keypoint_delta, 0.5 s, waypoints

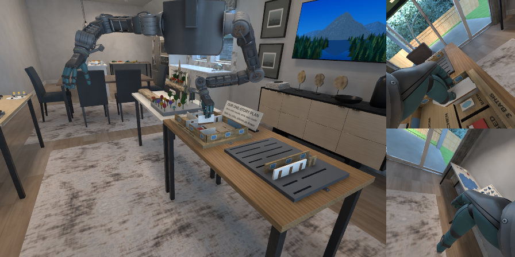R -523 159 937, 0 100 0, -17 0 -99, 96, tips 15 -12 123, 21 106 124, 4 106 125, -13 107 122. L 93 396 1211, 3 100 -6, -45 7 89, 3, tips 15 -36 124, 24 -54 125, 6 -54 124, -10 -42 56. Base. Camera 1366, 1 37 93, 100 -2 0

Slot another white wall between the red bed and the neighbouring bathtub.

R500500500t500500500 L486515524502500499498500507t501487496i498506498m500506497r500500500 B500500500
